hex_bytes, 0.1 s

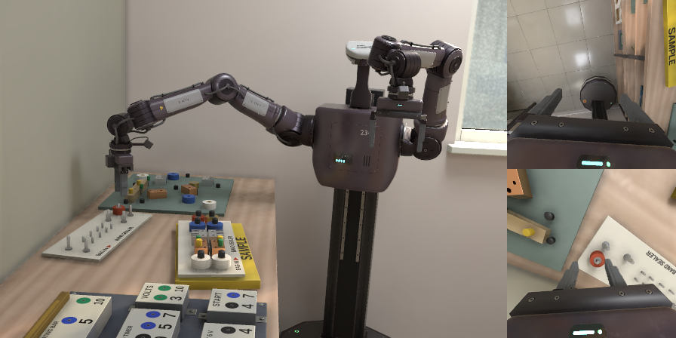R -395 473 1707, 1 100 0, 49 -1 -87, 49. L 383 242 1440, 0 100 0, -96 0 28, 110. Base. Camera 560, 1 22 98, 100 -5 0

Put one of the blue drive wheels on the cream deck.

8A27107C97FF7FD7D57837F98017FD800800800000800800800
